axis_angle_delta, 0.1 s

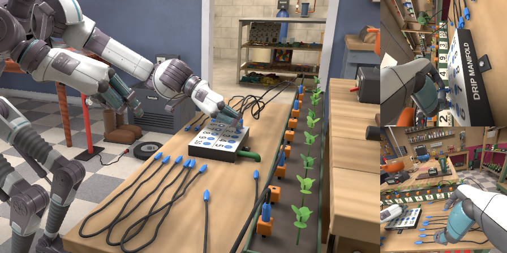R 703 -299 197, 17 62 -76, 97 -25 1, 50, tips 22 10 153, 21 106 155, 9 54 92. L 886 34 57, 75 33 -57, -51 84 -19, 0, tips 23 -43 133, 27 -68 136, 9 -55 79. Base. Camera 1084 -857 409, -35 86 -37, 93 37 0

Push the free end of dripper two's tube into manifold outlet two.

right position: 0.1 0.0 -0.1; rotation: 0.11 0.99 -0.05 0.1; gripper: 5.0; thumb: 0.0 -0.1 0.0; index: 0.0 0.0 0.0; middle: 0.0 0.0 -0.1
left position: 0.0 -0.1 -1.4; rotation: -1.00 0.08 0.00 2.2; thumb: 0.6 -2.9 -1.8; index: 0.7 2.8 -2.1; middle: 0.0 0.0 0.0
base: 0.0 0.0 0.0
